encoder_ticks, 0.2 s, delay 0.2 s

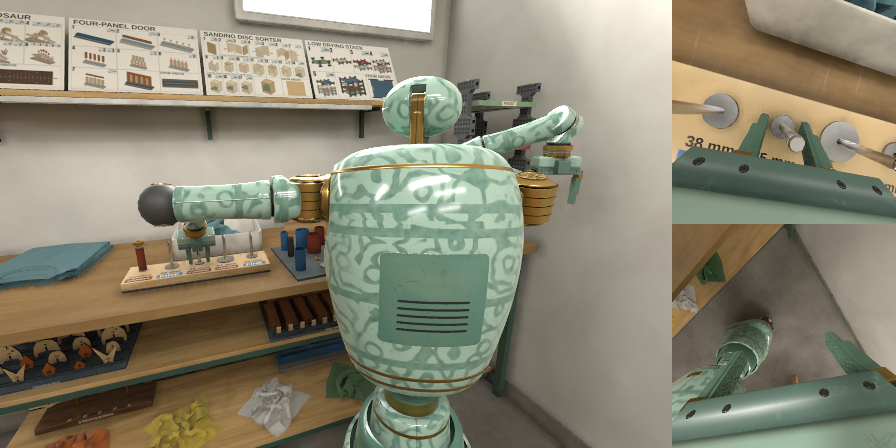R joints 110 -20 63 125 11 141 15, 319 -419 267, 0 0 -100, 0 -100 0, 110. L joints 99 109 -102 99 -117 61 5, 361 668 48, 38 20 -90, 46 -89 0, 43. Torso joints 252. Base. Camera -638 124 445, 96 7 -26, 7 -100 -1
3300,1819,2764,3465,2171,3647,2220,110,3170,3294,892,3170,720,2738,2102,43,252,0,0,2048

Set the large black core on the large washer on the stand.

3300,1819,2764,3465,2171,3647,2219,110,3166,3299,917,3176,718,2763,2091,43,252,0,0,2048
